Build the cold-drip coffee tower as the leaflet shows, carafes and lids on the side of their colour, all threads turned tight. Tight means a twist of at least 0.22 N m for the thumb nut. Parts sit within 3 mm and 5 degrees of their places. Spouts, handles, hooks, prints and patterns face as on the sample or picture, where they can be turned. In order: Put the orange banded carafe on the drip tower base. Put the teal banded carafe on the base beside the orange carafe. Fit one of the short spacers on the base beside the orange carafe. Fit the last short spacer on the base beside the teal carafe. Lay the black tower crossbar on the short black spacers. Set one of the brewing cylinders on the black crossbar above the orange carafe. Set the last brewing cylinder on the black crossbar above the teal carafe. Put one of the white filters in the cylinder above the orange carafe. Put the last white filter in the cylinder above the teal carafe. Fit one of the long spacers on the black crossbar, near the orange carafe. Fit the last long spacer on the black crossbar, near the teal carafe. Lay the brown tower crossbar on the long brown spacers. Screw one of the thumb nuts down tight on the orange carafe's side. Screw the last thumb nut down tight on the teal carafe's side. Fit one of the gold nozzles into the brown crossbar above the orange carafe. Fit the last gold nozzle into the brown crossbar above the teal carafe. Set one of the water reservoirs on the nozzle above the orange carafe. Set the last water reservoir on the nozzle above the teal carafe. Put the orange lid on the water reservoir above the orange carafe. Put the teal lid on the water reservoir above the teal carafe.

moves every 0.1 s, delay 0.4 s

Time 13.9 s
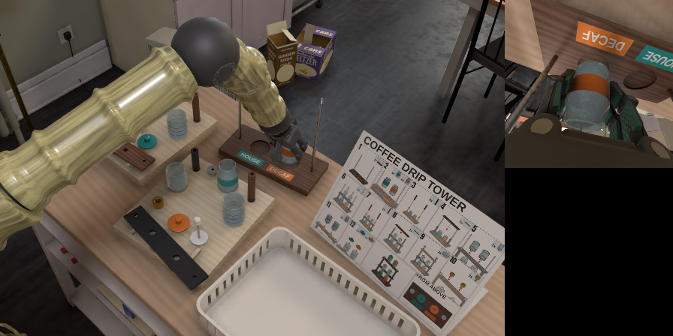C548 R532785532526587543415500553057e483639443

R498498501
hold
hold
R500501500
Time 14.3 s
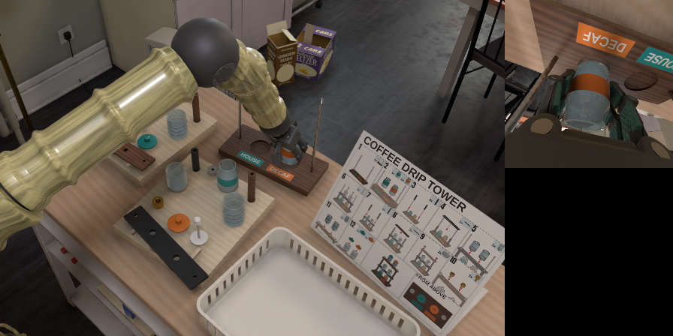C548 R533786532526587543415499552057e483640443

R500503501
R499503501
R499503501
R499504501
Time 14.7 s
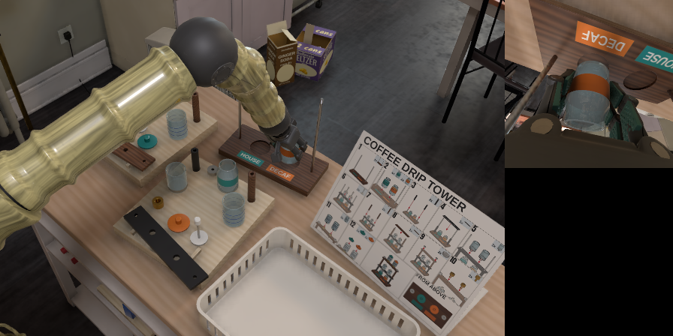C548 R532786532526586543415500552057e483640444

R499504501
R499504501
R499504501
R499504500
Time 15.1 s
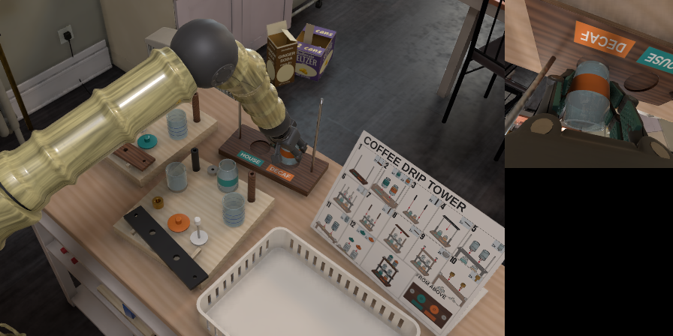C548 R533788533526586543415500552057e483641444

R499504500
R499504500
R499504500
R499503500
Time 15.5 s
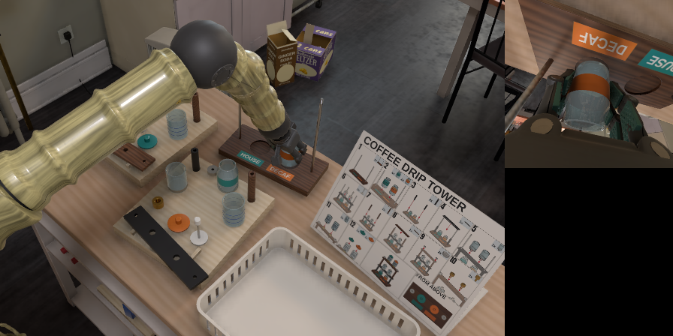C548 R533790533526587543415500552057e482643446

hold
hold
R500501500500500500517
R500500500
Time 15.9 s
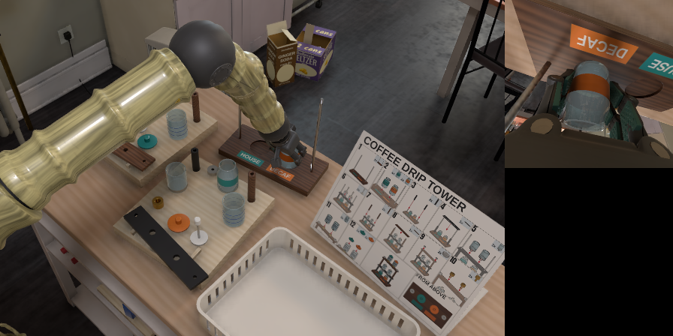C548 R532792533526587543415500552057e481644448

hold
R499498500
R498496499
R497493497
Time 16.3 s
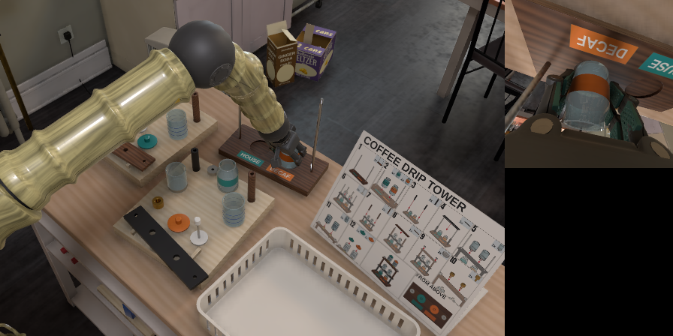C548 R532792533526586543415499553065e481644448

R495485492
R491475488
R487461482
R483452477499500499507
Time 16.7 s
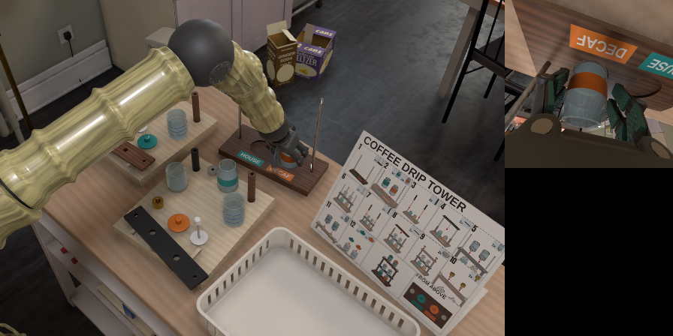C548 R532791533526586543415500553074e481644448

R479449474
R476451473
R470459472e468452491
R464471472500501501500e460460503
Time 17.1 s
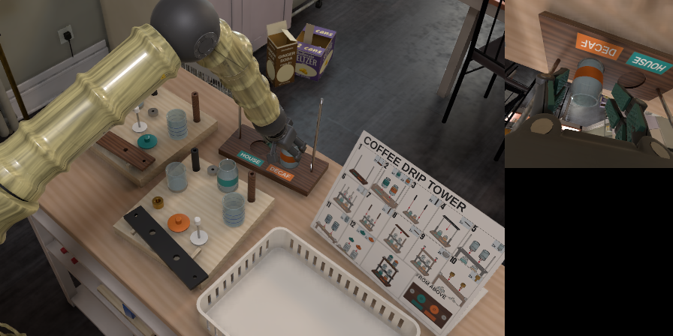C548 R529778526526586543415499552074e475631449

R459485474e450473520
R455497476499501500500e445485531
R450505475e442494537
R449509474499502500500e444500536
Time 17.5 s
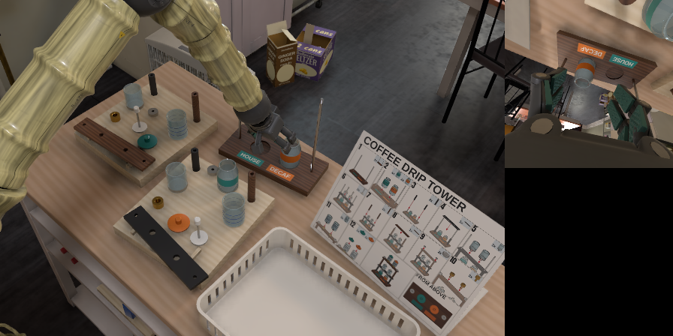C548 R517759514527586543415500553081e459608447

R452513474e450506533
R457515478e459511528
R470515486e473513522
R482516494e486514517
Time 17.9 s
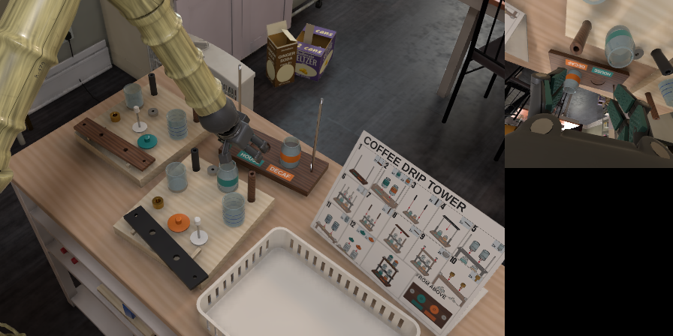C548 R498758503528586543416500554081e435600459

R492512499e495511510
R498508500e500506505
Re501502501
hold
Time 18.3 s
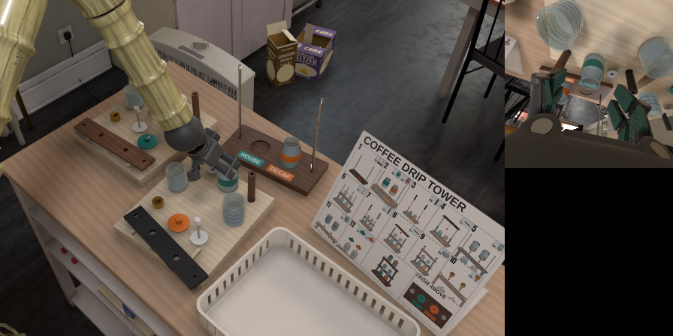C548 R482764494528586542417500555081e417604471

hold
hold
R501504502
R503510505
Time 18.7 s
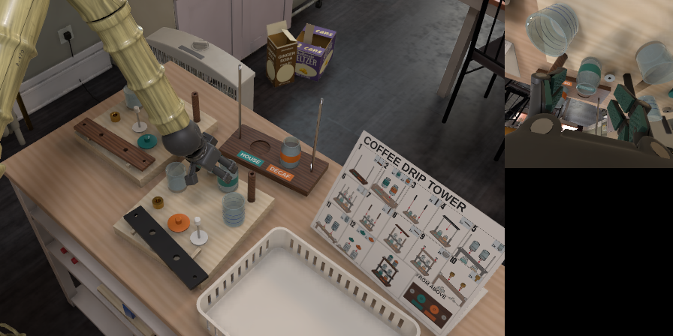C548 R481767495528586542416500555081e415608474

R506520510
R509528514
R510532516
R510531515
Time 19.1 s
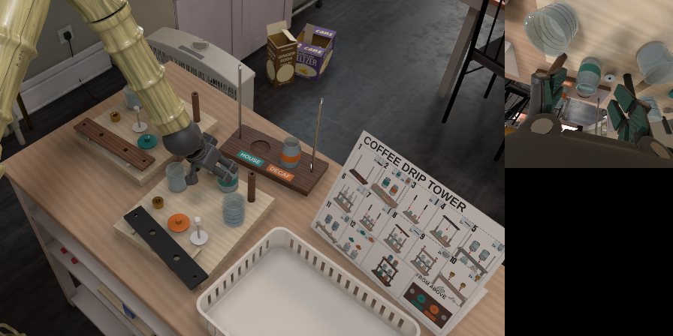C548 R481768495528586542416500555081e415608474

R508526512
R506520510
R503512507
R501506503500500500468
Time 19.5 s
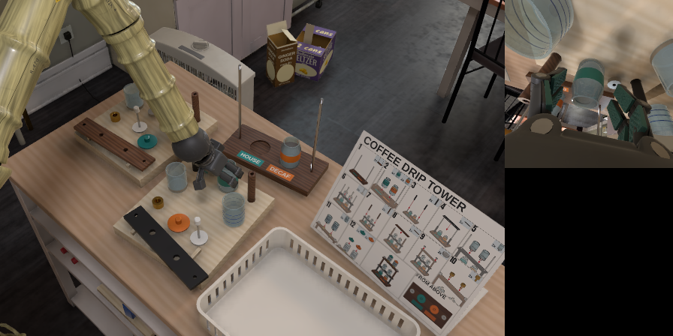C548 R485780501528586542416500555081e419619480

hold
R500499500
hold
hold
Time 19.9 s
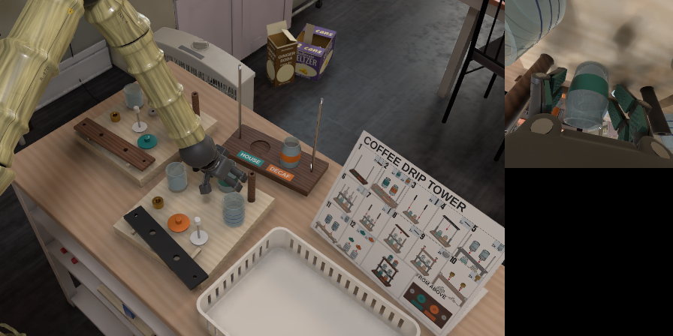C548 R488788505528586542416500555081e422628484

hold
R500498500
R499496500500500500490
R500493501
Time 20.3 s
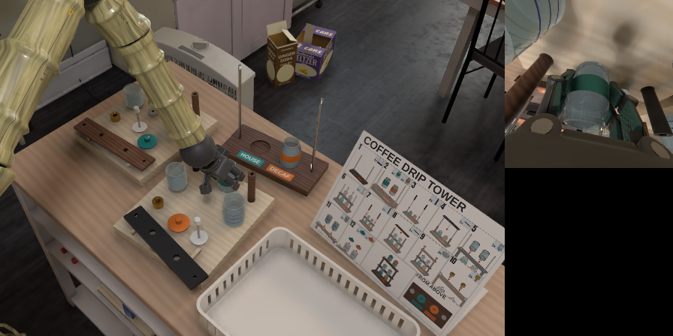C548 R488788505528586542416500555057e423629484

R504485507
R509479516
R518480530
R526485544500499500500
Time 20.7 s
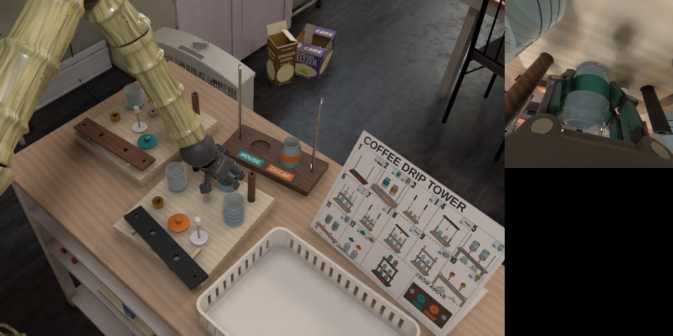C548 R488787505528586542416500555057e422628484

R531492554501498500500
R532497556501498500500
R530501552
R526504545501499500500
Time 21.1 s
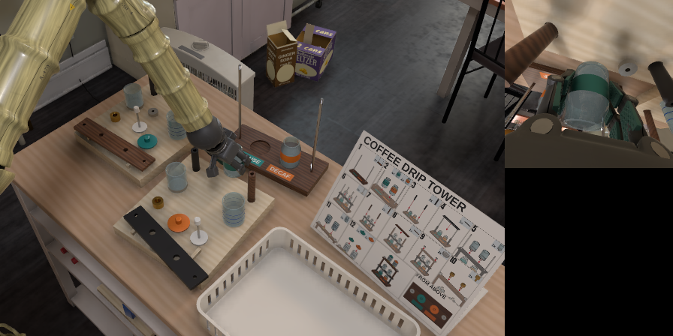C548 R493779515528586542416500555057e426622479

R518510533
R511515520501499500500
R504515509
R499511502
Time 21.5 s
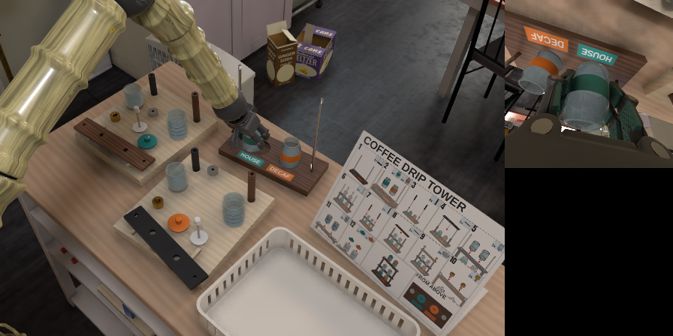C548 R506779539527587542415500553057e446624470

R497506499
R498503499
hold
hold
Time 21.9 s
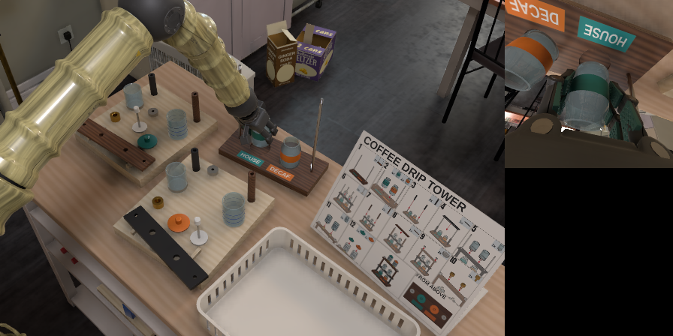C548 R511784547526586543415500552057e458634467

hold
hold
hold
R499499500
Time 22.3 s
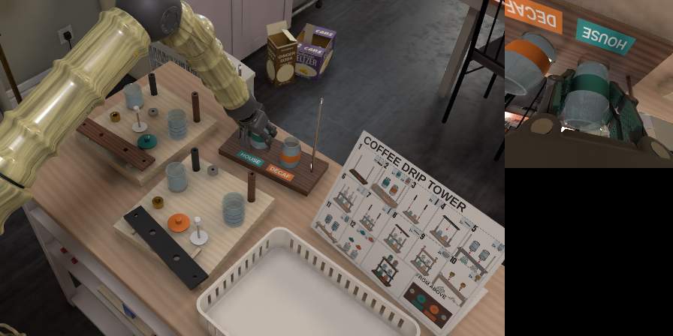C548 R511786546526586543415500552057e457635468

hold
R499499500
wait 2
R499500500
R499503500
R499504500
R499504500
R499504500
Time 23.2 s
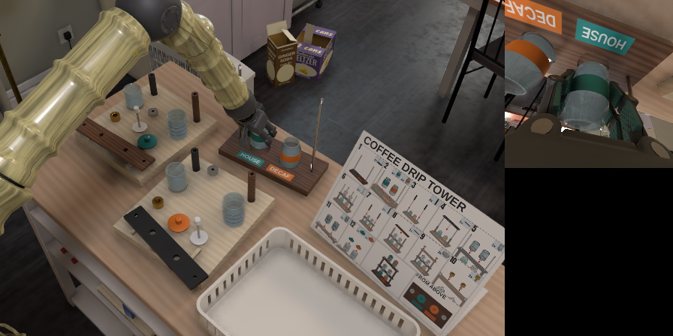C548 R511786546526586543415500552057e457635468

R499504499499500499500
R500504499
R500505500
R500505500
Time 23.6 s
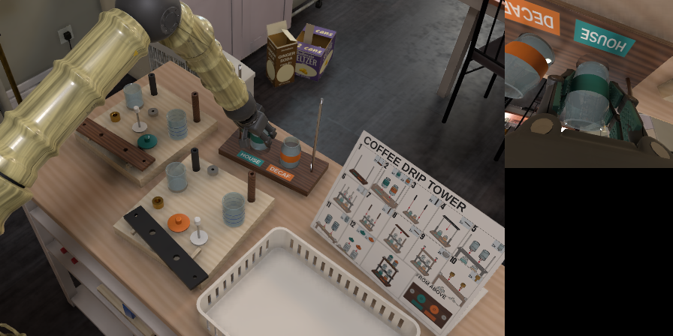C548 R510787546526586543415500552057e456636469

R500504500
R499503500
R499504500
R499503500
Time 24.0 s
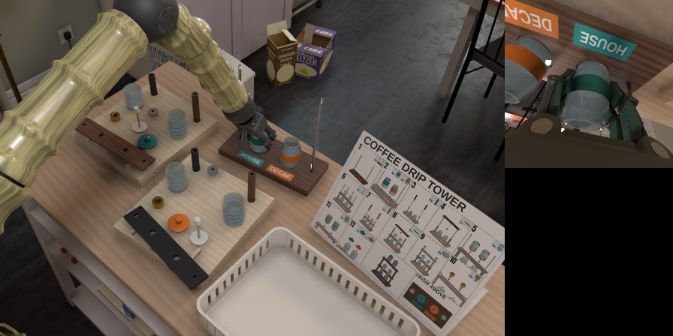C548 R510790546527587542415501552057e455638471

hold
hold
R499499499500500500518
hold
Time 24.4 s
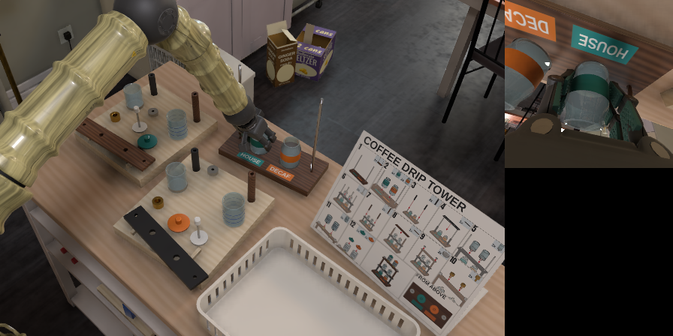C548 R510792546527586543415501552057e454640472

hold
hold
R499497499
R498493498
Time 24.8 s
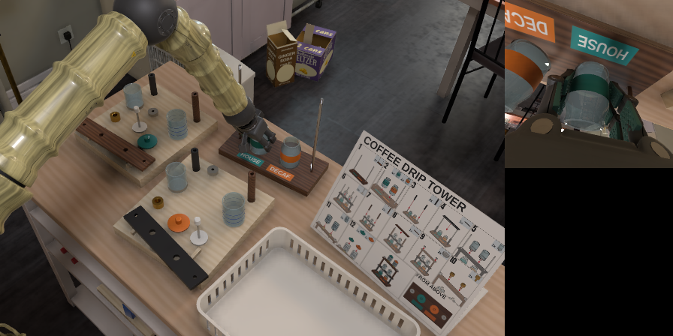C548 R510792546527586543415501552059e454640473

R495484493
R491474488
R487467482500499500500
R484466478500496500500
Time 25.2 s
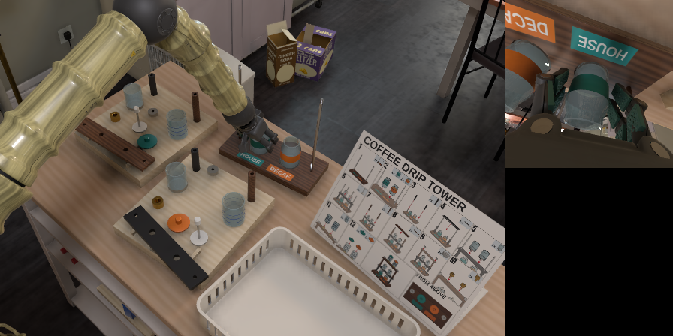C548 R510792546527586543415501552075e454640473

R482472477502485499500
R482481478504473499469
R484488480505467499500
R486492482506466500500
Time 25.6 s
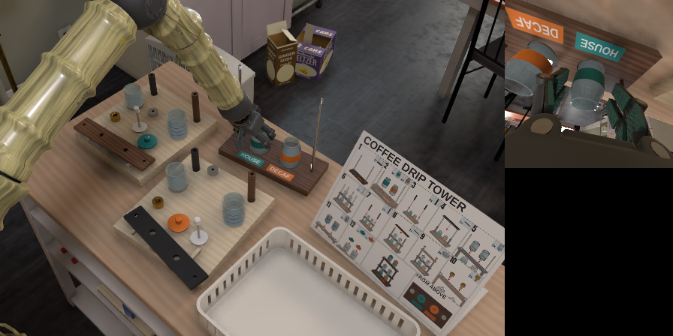C548 R507782541527586543414501552075e449629471

R485493482506465500500
R484493482506465501500e525501476
R483493482506465502500e516504488
R482494482506464503500e512507494
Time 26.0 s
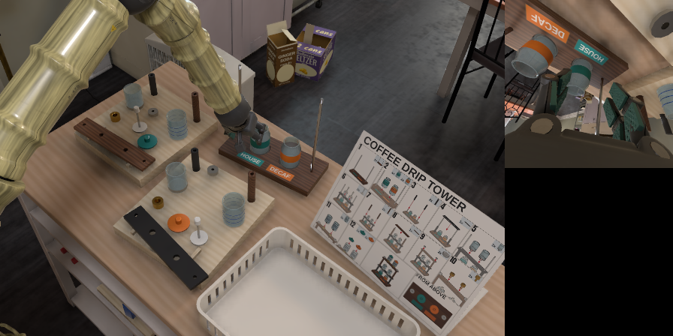C548 R500772531512583554402501520057e452618461

R483495482505464503500
R483496480504465504500
R481497479504467505500
R479498480503471504500
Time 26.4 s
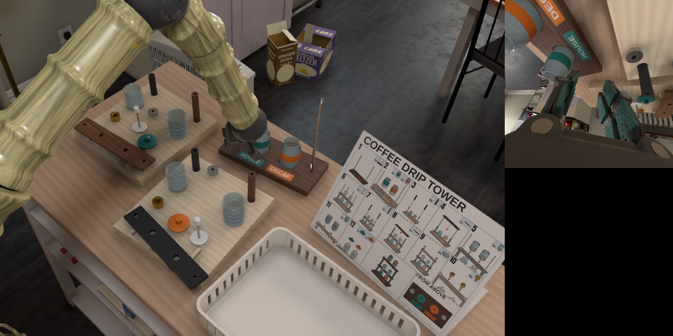C548 R493769523481578560405501469044e463617451

R479500485502482503500e499505505
R482503491501493501500
R488505496500498500500
R494503500
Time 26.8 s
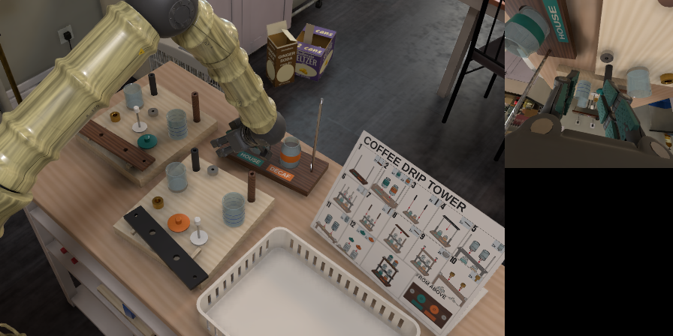C548 R485767515450572547432500427044e467621450

hold
hold
hold
hold
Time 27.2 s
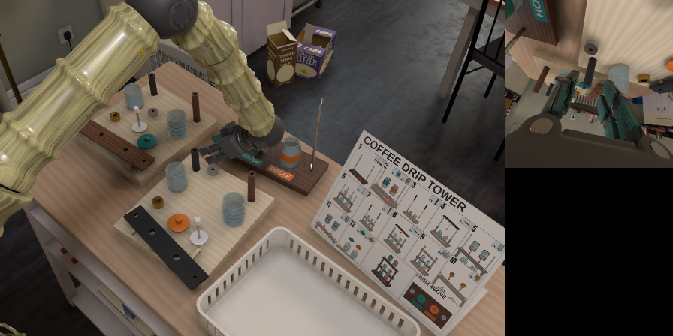C548 R478768510442571540444501417044e466622452

R498502501
R495505503
R490512507
R485518510
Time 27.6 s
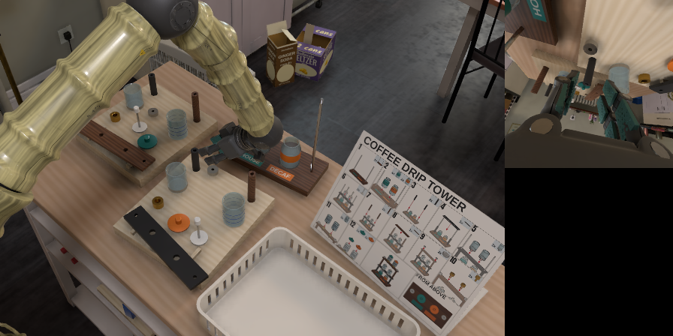C548 R478768510441571540444500417044e466622452

R482521512
R481522513500500500500
R482521512
R484520511e497516513
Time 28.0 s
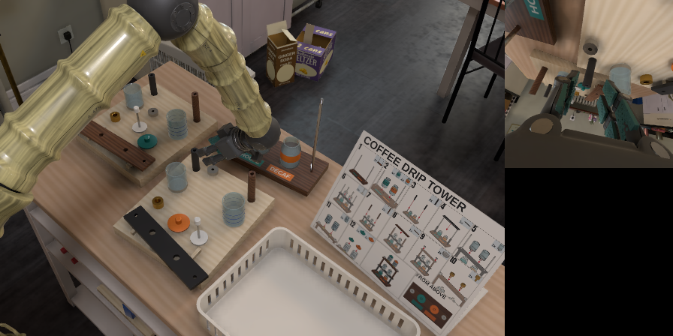C548 R476771512441571539445500417044e466624453

R486515510
R490511507
R494506504
R496503501500500500468
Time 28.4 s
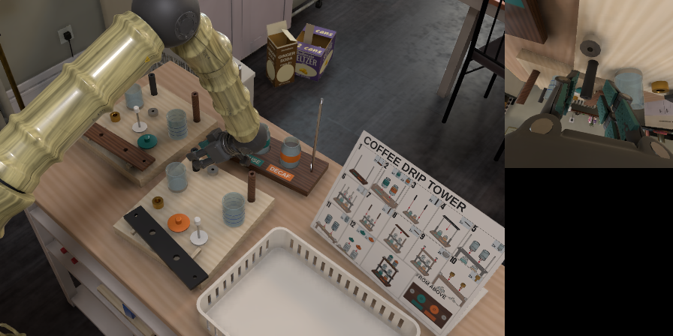C548 R468781517441571539445500417044e466631458

R498500500
hold
hold
hold
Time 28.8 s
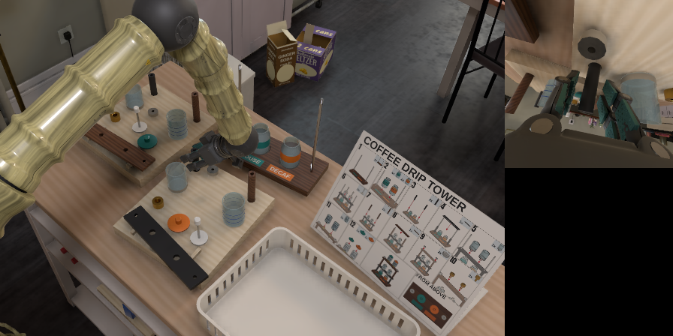C548 R464786520441571539445500417044e465636462

hold
R500499500
R500497500500500500490
R499493500
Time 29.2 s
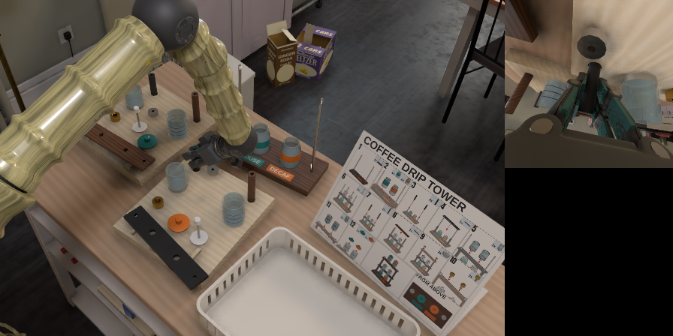C548 R463786520441571539445500417019e465636462

R499486500
R499479500
R500472500
R502468500e489475494
R510463500500501500500e490474491
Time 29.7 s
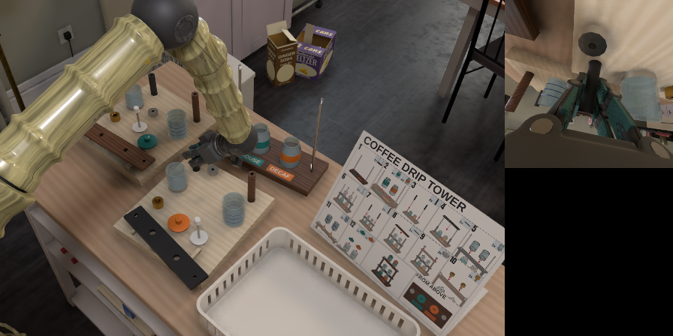C548 R463784520441570539445500417019e465634461

R520459501500504500500e493472486
R534456501500512500500e498470479
R543456501500521500500e500469474
R548457500500528500500e500469470
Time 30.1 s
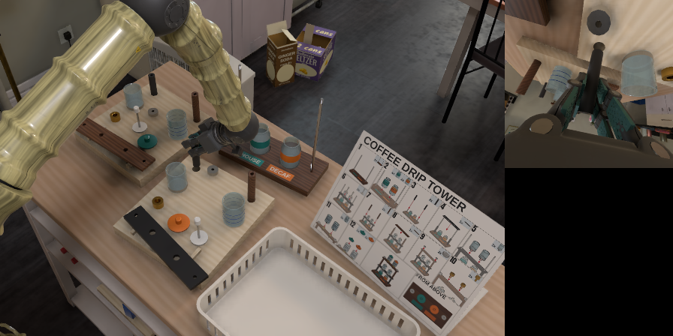C548 R464772520441571540444500417019e462625458

R551458501500533500500e498468469
R552459501500534499500e494469472
R552458501500535499500e489470477
R553458501500536499500e485472482
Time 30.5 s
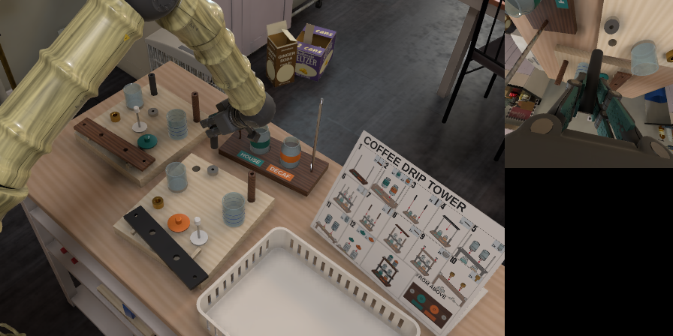C548 R480753521452571552427500432019e460612450

R553459501499535499500e482475488
R552459500499535500500e478479495
R552459500500535499500e475482502
R551460501500533499500e475487508
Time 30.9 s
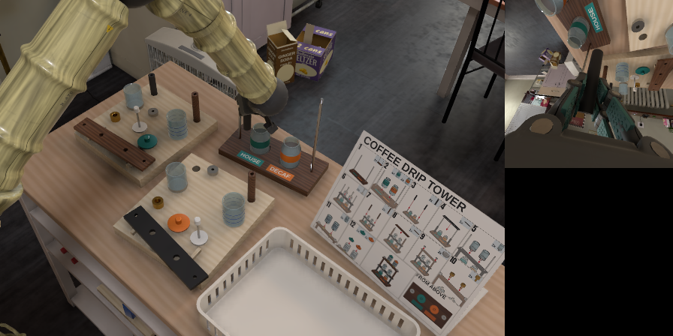C548 R503735522483571569403500477019e458599438

R549462501499529499500e476493514
R545467501499520499500e482499516
R539475501500512499500e490505517
R529490501
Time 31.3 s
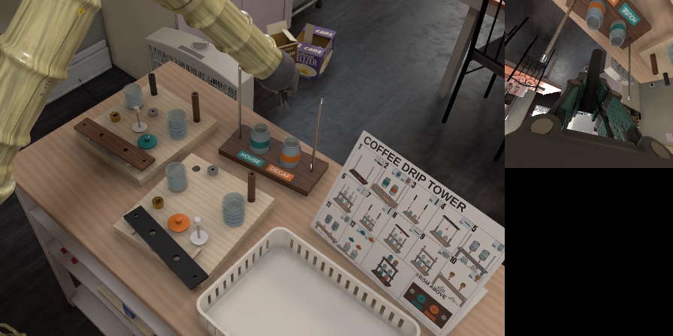C548 R526717522519571568404499528019e449590435

R519503501500502499500
R508509500
R502508500
R498504500
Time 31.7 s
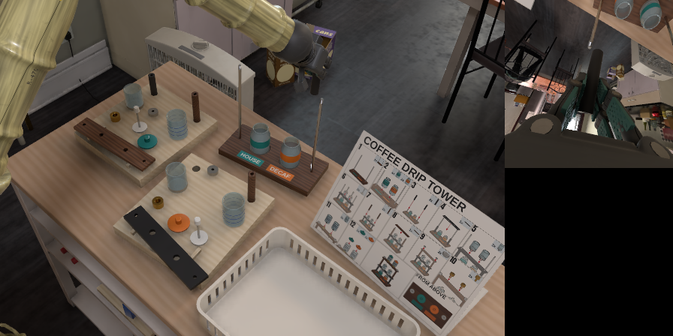C548 R545705522535572560414499552019e442589441

R498502500
hold
hold
hold
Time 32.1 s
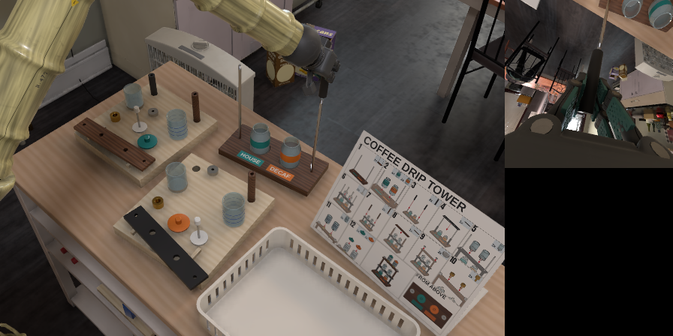C548 R549708522536572560415500552019e445592442

hold
hold
R499501501
R499503501501500499500
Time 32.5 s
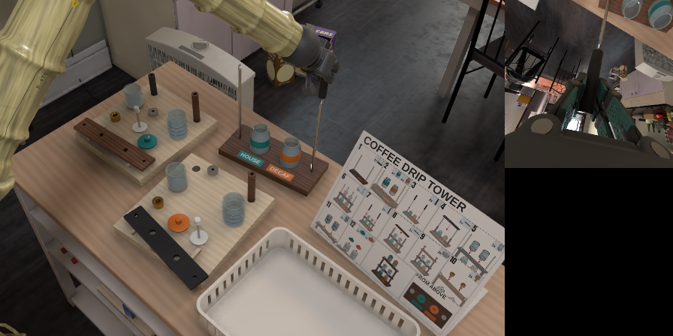C548 R548709523536572560415500552019e445592442

R499505500
R499505500
R499504500
R499504500
R499504500
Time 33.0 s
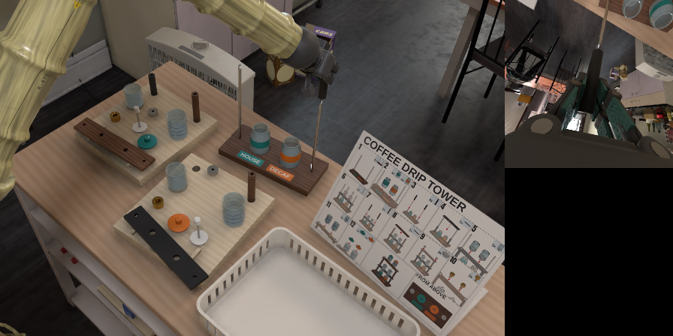C548 R548710523537571560415500552019e447592441

R499504500
R499504500e501503503
R499505500
R499505500
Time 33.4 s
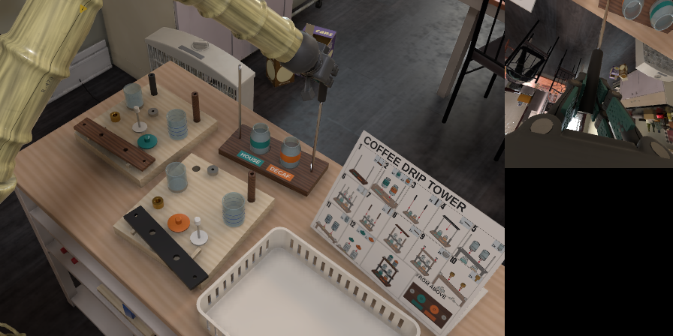C548 R548712523537571560415500552019e449593440

R499504500
hold
hold
hold
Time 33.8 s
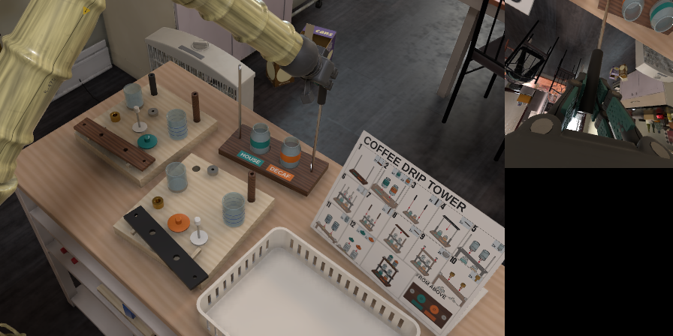C548 R548714523537571560415500552019e449594441

R499504500
R499511500
R500523500
R500534500e513518508
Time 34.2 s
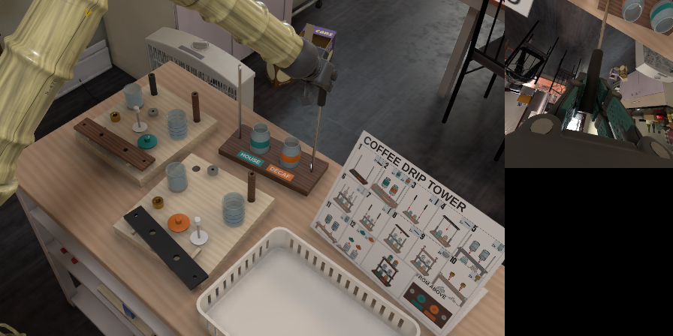C548 R548715523537571560415500552019e450595441

R499540500e511523515
R499541500e508525520
R498540500e506527523
R498539500500500500500e504528524
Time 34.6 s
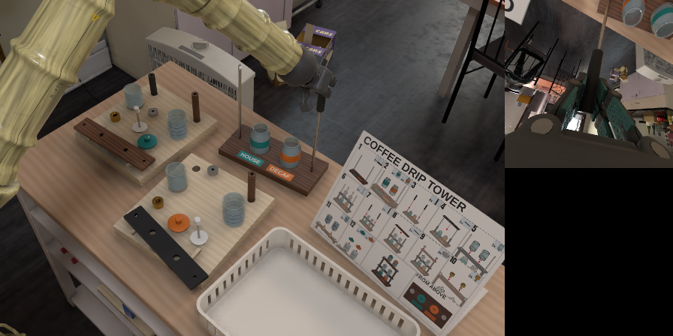C548 R548722523537571560415500552019e453597441

R498541500e503530524
R499541501e503531523
R499541501500500500500e503532521
R498540500e503533520
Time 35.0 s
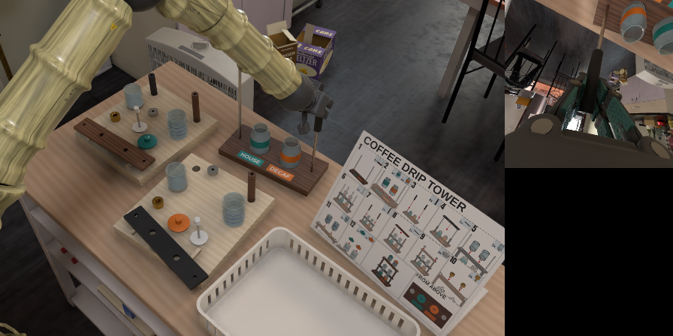C548 R548740523537571560415500552019e457608449

R498540500e503533519
R498539500e504533517
R498536500e504531514
R498530500e503527511
